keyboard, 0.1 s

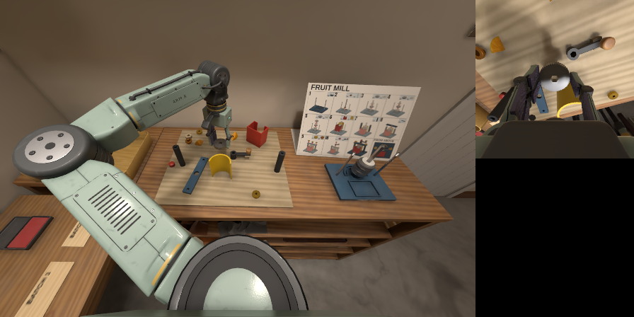R -69 426 466, -1 100 0, 92 1 -40, 54. Base. Head 0 49. Camera 1338, 0 75 66, 100 0 0

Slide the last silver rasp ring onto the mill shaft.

> d23 r4 s4 x9
